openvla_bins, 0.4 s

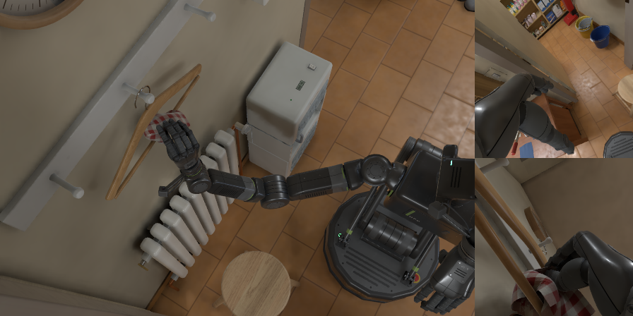R -188 -74 1161, -47 -82 -32, 30 19 -93, 0, tips 15 38 124, 22 50 125, 2 47 125, -13 47 122, -28 49 109. L 425 259 1010, 9 29 95, 52 -83 20, 96, tips 15 12 123, 21 -106 124, 4 -106 125, -13 -107 122, -28 -104 102. Camera 2447, -5 -36 -93

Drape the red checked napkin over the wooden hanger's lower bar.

125 128 133 96 143 104 0 128 128 128 128 128 128 128 128 128 128 128 128 128 128 128 128 128 128 128 128 128 255 128 128 128 128 128 128 128 128 128 128 128 128 128 128 128
